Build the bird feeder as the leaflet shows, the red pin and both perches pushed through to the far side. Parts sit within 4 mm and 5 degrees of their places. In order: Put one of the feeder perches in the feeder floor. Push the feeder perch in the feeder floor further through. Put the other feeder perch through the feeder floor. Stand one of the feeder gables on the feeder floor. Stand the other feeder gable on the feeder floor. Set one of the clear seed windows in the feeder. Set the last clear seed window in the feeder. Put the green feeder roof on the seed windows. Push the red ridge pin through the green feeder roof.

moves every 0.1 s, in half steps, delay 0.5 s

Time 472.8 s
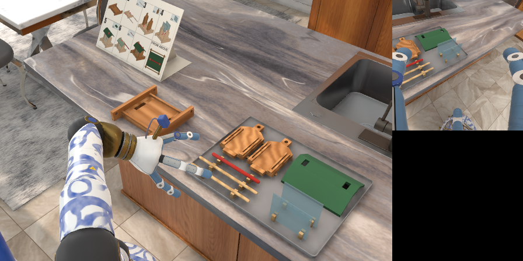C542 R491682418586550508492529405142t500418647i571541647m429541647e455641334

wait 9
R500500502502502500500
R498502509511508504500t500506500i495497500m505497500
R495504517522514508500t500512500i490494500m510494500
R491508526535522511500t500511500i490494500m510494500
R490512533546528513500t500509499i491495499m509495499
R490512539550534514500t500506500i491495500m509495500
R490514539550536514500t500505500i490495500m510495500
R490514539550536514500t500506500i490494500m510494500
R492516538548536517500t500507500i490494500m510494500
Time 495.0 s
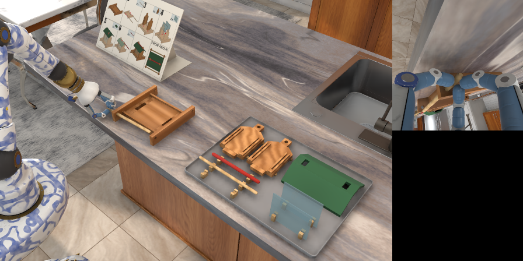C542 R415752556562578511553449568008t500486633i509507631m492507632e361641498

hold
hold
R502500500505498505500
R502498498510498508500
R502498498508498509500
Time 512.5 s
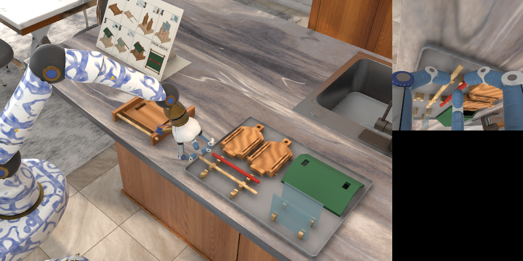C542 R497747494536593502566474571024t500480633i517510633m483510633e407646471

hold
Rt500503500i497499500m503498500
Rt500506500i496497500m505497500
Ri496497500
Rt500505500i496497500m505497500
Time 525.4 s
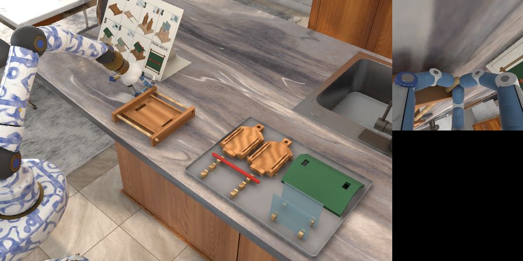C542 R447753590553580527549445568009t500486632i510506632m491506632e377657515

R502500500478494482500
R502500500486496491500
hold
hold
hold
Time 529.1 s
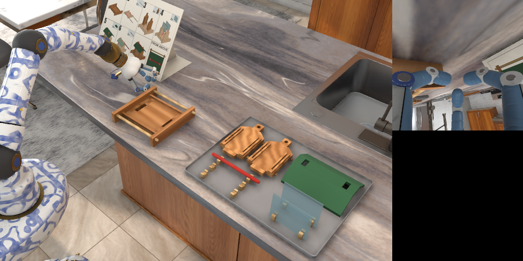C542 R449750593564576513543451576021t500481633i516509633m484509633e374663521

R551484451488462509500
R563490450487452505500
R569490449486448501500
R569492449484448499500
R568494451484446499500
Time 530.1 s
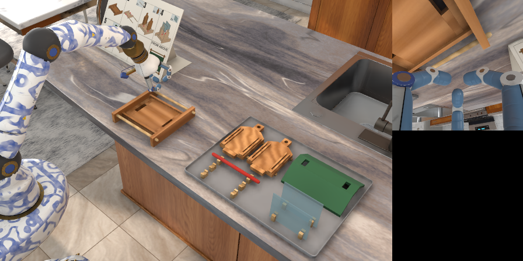C542 R462735572536590523518469593021t500481633i516509633m484509633e394649496

R520498486496482499500
R505498495
hold
hold
Ri500501500
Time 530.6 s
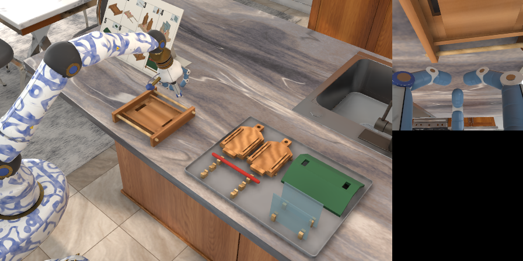C542 R479733561525593526474481595021t500481633i516509633m484509633e409654486

R500500500t500493506i507504506m494504506
Rt500477514i523514515m477513515
Rt500457516i540523516m461523516
Rt500450509i546527508m454526508
Rt500464501i532518500m468518500
Rt500477496i519511496m481511496
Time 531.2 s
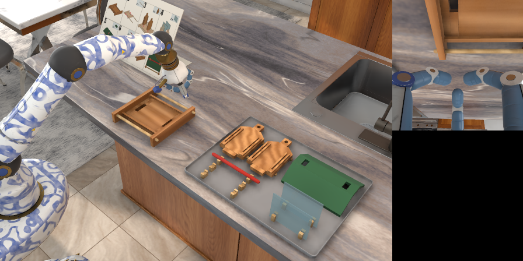C542 R482733559523594526467482593021t500481633i516509633m484509633e412655485

Rt500490497
hold
Rt500498500
R500504500t500511500i495497500m505497500
R500512500t500515500i490494500m510494500
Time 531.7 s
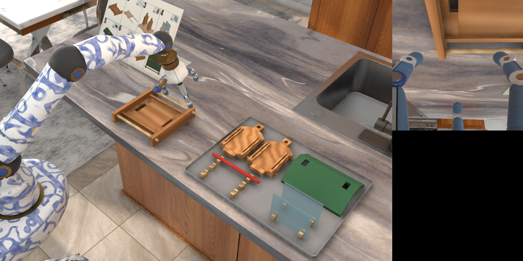C542 R482733559523594526467482593129t500428649i563537649m437536649e412655485

R500516500t500512500i489494500m510494500
R500510500t500507500i490494500m510494500
Rt500504500i490494500m510494500
Rt500505500i490494500m510494500
Rt500505500i490494500m510494500
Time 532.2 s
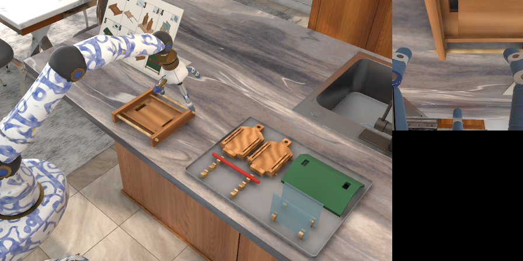C542 R482733559523594526467482593142t500418647i571541646m429541646e412655485

Rt500506500i490494500m510494500
Rt500507500i490494500m510494500 B502496500
Rt500508500i490494500m510494500 B505486499
Rt500508500i490494500m510494500 B508474499
Rt500509500i489494500m511494500 B512463499
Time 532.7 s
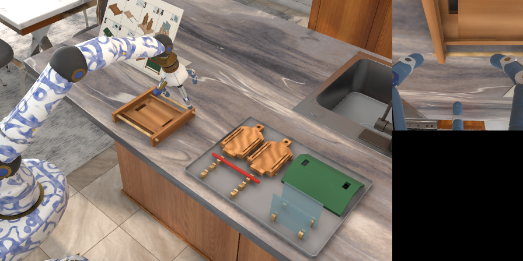C542 R482735559523594526467482593108t500436647i553530647m447530647e412656485

Rt500508500i489494500m511494500 B515454499
Rt500510500i495498500m505497500 B517446498
Rt500512500i495497500m505497500 B519441498
Rt500512500 B521438498
Rt500502499i496498499m504498499 B521437498
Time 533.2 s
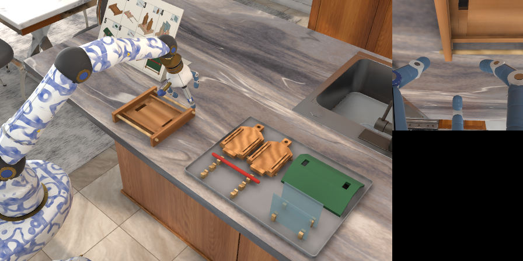C542 R487735556523594526467483593079t500447647i538522647m462522647e417656483

Rt500509497i486492495m514492495 B520438498
Rt500505500i499500500m501500500 B518444498
Rt500508499i493496498m507496498 B516450499
Rt500501501i506504502m494504502 B513459499
B510468499
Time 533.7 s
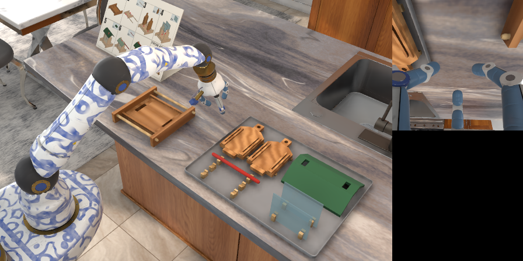C542 R512735545523594526468482593055t500461647i529517647m471517647e445656471

Ri506503502 B507480499
hold
hold
hold
hold
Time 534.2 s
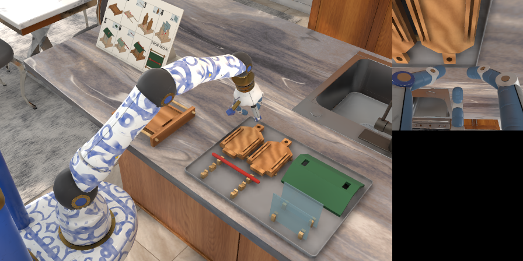C542 R543736531523594526468482593036t500471646i521512645m479512645e472656458

hold
hold
R499512504
R500526510500500502500
R502540518
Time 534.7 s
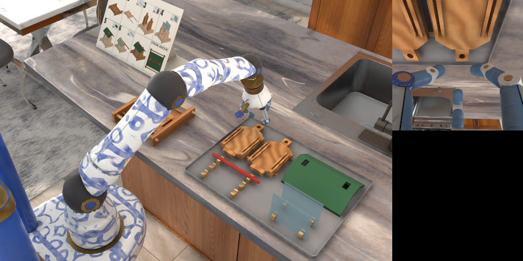C542 R548735529524594526468482593045t500470646i527515647m474515646e477656456

R502548520502498502500
R502546520
R503540514
R504532511500500500500
R506526507
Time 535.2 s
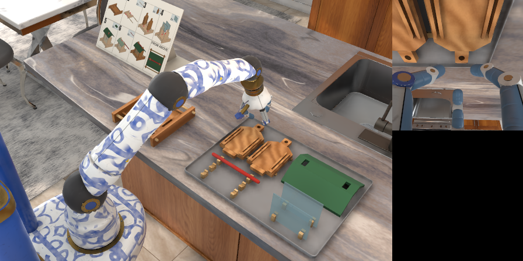C542 R548737529523594526468482593045t500470646i527515647m474516646e478657457

R505514503
hold
hold
Rt500502500i497498500m502499500
Rt500504500i495497500m504498500
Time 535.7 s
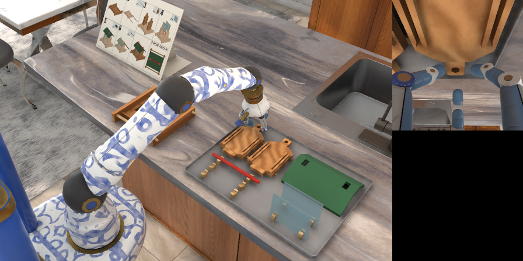C542 R549749534522594526468481593045t500470646i527515647m474516646e482663461

Rt500504500
Rt500504500i495497500m504497500
Rt500504500i496498500m504497500
Rt500504500
Rt500502499i497498498m502499499
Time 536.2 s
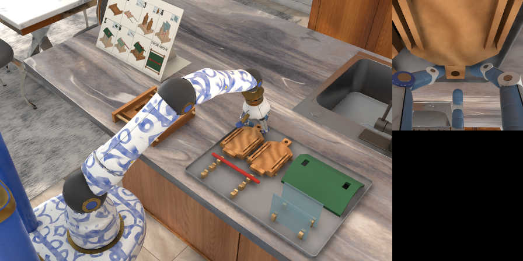C542 R549751535522594526468481593043t500471646i526515647m474515646e482664462

Rt500504498i493495496m505497497
R500496500t500505498i491494496m506496497
R498482498498500500500t500506498m506497498
R495464495495500503500
R490444492491500506500i494494497
R487430488489502506500i495493497
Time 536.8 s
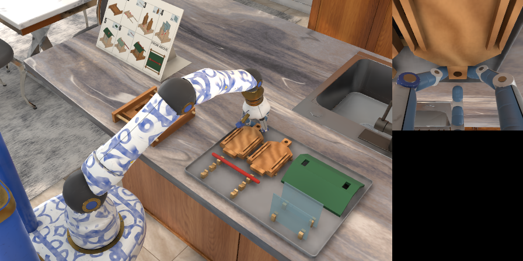C542 R549751535522594526468481593031t500476647i520512647m480512646e482664462

R482426483489502508500
R479426478490500510500
R475430470488500511500
R468434466488500511500
R464440463490500510500i496492498
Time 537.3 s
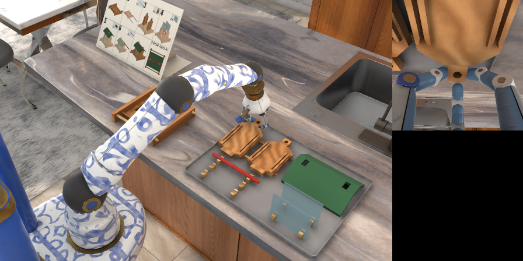C542 R548744533520595523468484593024t500477646i517512646m487508643e481663462

R460448457490500510500
R458454454488502511500
R453460451488502511500
R451466449490500510500
R451472449490500510500
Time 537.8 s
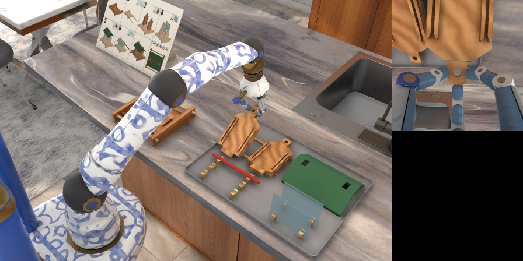C542 R542726527513598514469491595024t500476646i517512646m487508643e477657460

R460482457491500508500
R471488469493500507500
R484494483495500505500
hold
Rt500506498i496492497
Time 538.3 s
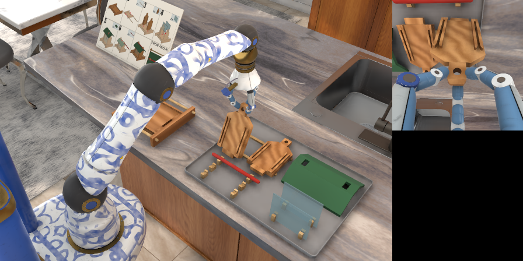C542 R531714515505600505470496595024t500476646i518511647m487508643e469648454

hold
Rt500508497i492491495m503498498
Rt500516492i482486488m513492492
Rt500525486i471481478m522487483
Rt500525486i472479478m519489486
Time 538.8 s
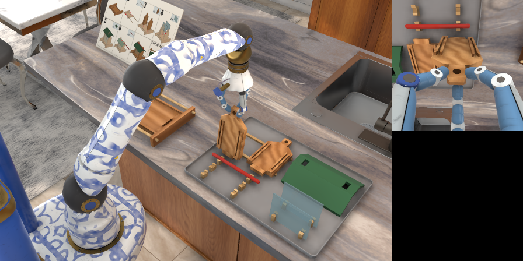C542 R525711508501600500470500595024t500477646i518511647m487508643e465644450

R500496500i473477478m515491489
R500478500
R498458500
R493446504500496500500
R484446511500490500500i474475478
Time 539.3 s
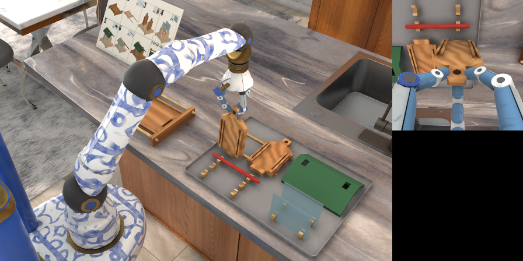C542 R525711508500600500470500595017t500478645i516511646m493504640e465644450

R470458523500484500500
R454472532500476500500
R432486547500462500500
R413496561498450502500
R400500570498444502500t500525486i474474477m514492490
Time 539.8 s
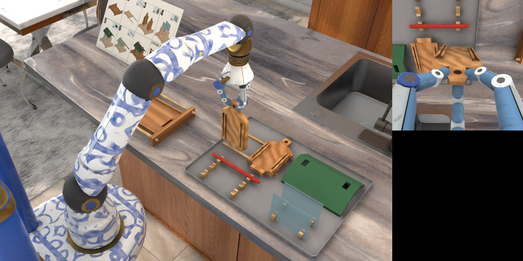C542 R524704508500600500469500595017t500478645i516512645m494504639e465644451

R395500573500442502500
R393498573500440500500
R393500575500440500500
R393500575500440502500i475473477m513492491
R393500575500440502500
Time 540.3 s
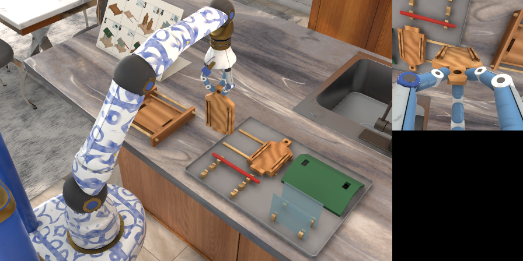C542 R509697518500600500443500582017t500478645i516512645m494504639e459642453

R393498575500442502500
R395500575500442502500
R404506567500446502500
R412510559500452500500i475473477m512493492
R422516555502456500500
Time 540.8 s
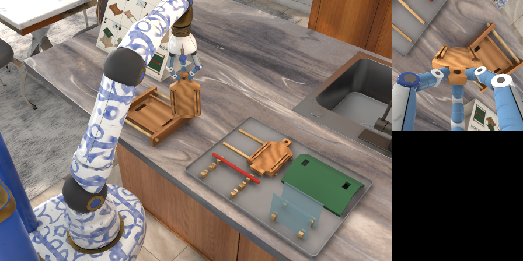C542 R480698537500600500409500541017t500478645i517511646m494504639e453642459

R431520549502462502500
R446520536500470502500
R462514524500480500500
R480508514502490500500
hold
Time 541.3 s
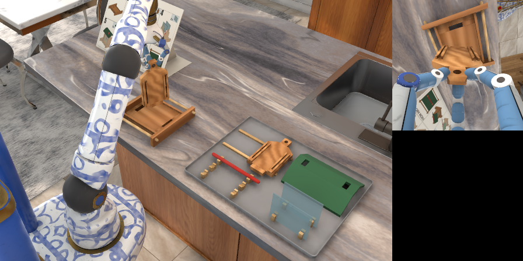C542 R453699554499600499400499491017t500478645i517511646m494504639e448648473

Ri475472477m511494493
hold
hold
hold
R502498498
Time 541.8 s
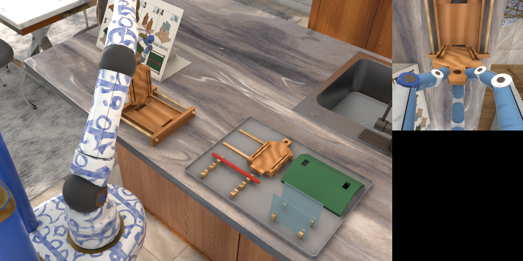C542 R441703563499600500405499468017t500478645i517511646m494504639e445653482

hold
Ri475471476m510494493
R500498500
hold
hold
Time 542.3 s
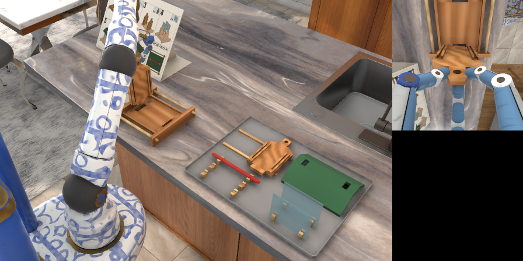C542 R441703563499600500405499468017t500478645i517511646m494504640e445653481

R498510498500496500500
R493520497498494502500i476471476m509494494
R491522498498494502500
R494518499500494502500
R496512499
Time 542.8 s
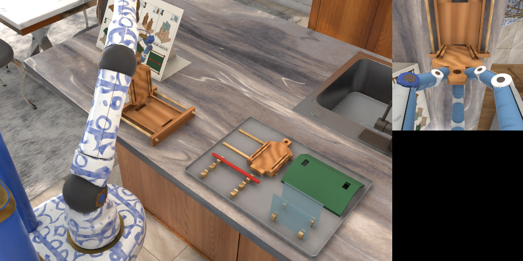C542 R441703562499600500405499468017t500478645i517511646m494504640e445652481

hold
R500500500i476471476m509495495
hold
hold
hold
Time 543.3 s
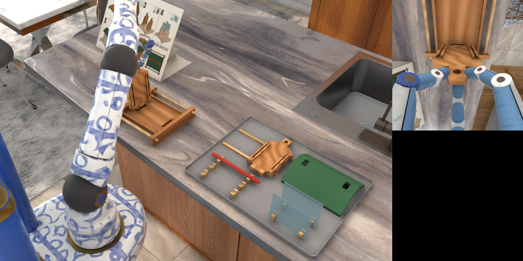C542 R439708562497600500407497463017t500478645i517510646m494504640e446652481

R498504500500502500500
R498508500
R498512500500502500500e509504502
R500510500
R500506500i475471476m507495495
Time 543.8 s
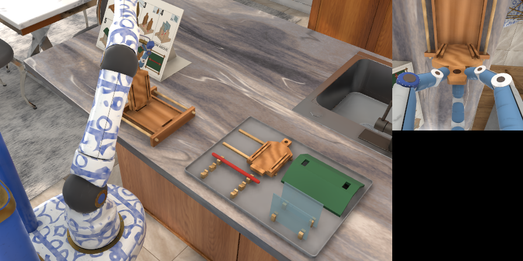C542 R439708562497600500407497463017t500478645i518510646m494504640e446652480

hold
hold
hold
R504508497500500502500
R505518497501502504500
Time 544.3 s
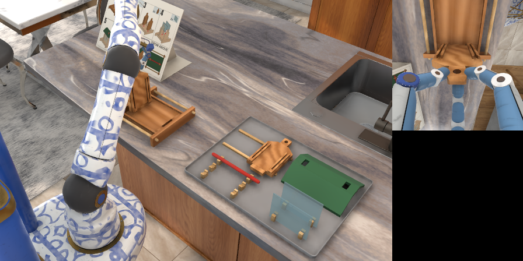C542 R439710562497600500407497465017t500478645i518510646m494504640e447653481

R505514497
hold
hold
hold
Rt500520490i477479482m505496496
Rt500507497i492492496m502499499
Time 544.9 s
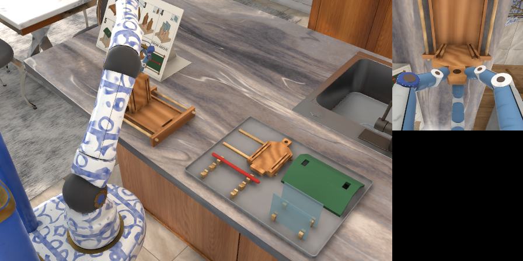C542 R439712562496600500406496465017t500478645i518510646m494504640e448653480

Rt500499500i501500500m499500500
Rt500499500i501500500m499501500
Rt500499500i501500500m498501500
Rt500499499i501500499m498501500
Rt500497500i503501500m497502501
Rt500497500i503501500
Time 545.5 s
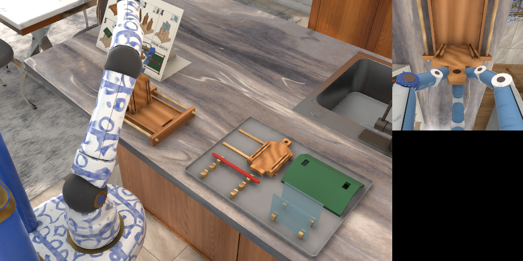C542 R439713562495600501406496465020t500476645i519511646m493504640e448653480

hold
Ri503502500m491505503
Rt500500501m488506504
Rm488506504
Rt500500501m492504503
Rm495503502
hold
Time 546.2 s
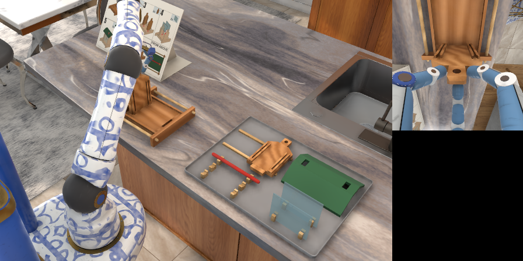C542 R439713562495600500406496465028t500472645i522512646m490507641e448653480

R500496500
R500478500
R500460500
R504448497502502500500
R509448494502504500500t500498500i502501500m498501500
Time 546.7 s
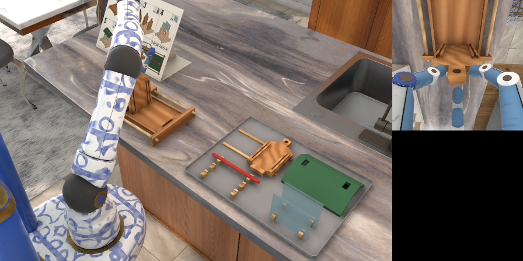C542 R439713562495600500406496465039t500472647i525514646m477513646e448653480

R524464487502508500500
R541484481502514500500t500498500
R564504473504524501500
R583520465506530501500
R595526458508534500500
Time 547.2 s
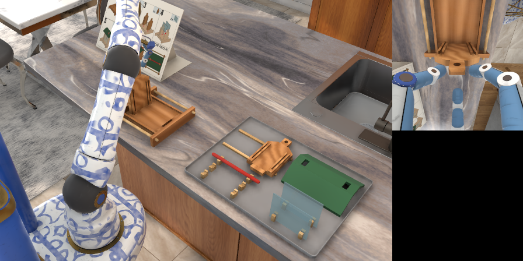C542 R440706562495600501406496466041t500471647i525514646m476514646e447652480

R601526455508536500500
R601526455508536500500
R601528455508536498500
R601528455508538498500
R601526455508538498500
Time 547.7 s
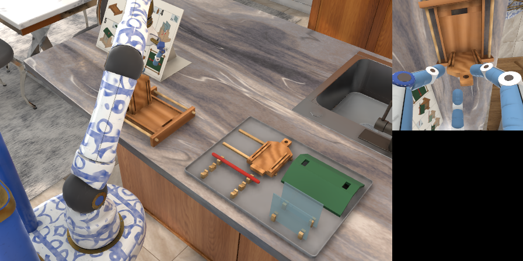C542 R450702558496600505402497479045t500469647i526515646m474515646e451647472

R601528455508536500500
R601528455508536500500
R601528455508538498500
R599526455508538498500
R599528455508536498500
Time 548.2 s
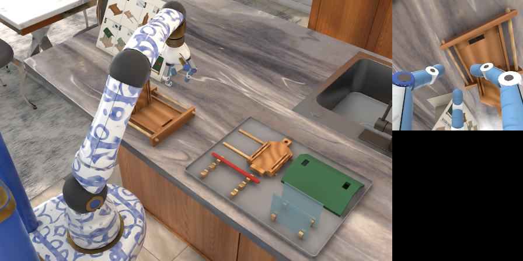C542 R477710547499599513401497512045t500469647i527515646m474515646e456643459

R601528455508536498500
R599526457508536498500
R599526457510536498500
R599528457510538498500
R601528455508538498500
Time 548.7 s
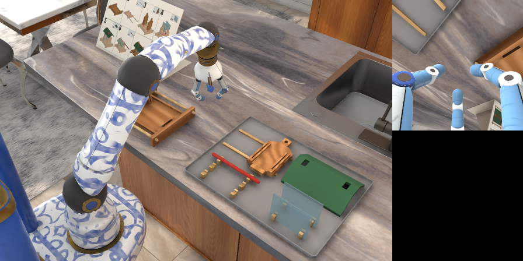C542 R507718535504598520412494548045t500469647i527515646m474515646e462643453

R599528457508536498500
R599526457508536498500
R595526458508536498500
R588524461508534498500
R568518472505526497500
